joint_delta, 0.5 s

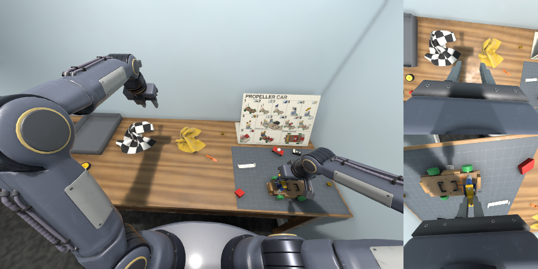R joints 89 28 79 127 -64 49 -152, 355 -341 117, 20 0 -98, 0 100 0, 11. L joints -30 22 -34 80 -8 57 -1, 569 253 331, 41 0 -91, 0 -100 0, 43. Torso joints 498. Base. Camera 51 3 728, 67 3 -75, 5 -100 0

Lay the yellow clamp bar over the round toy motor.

R495503493501493498504526 B500500500
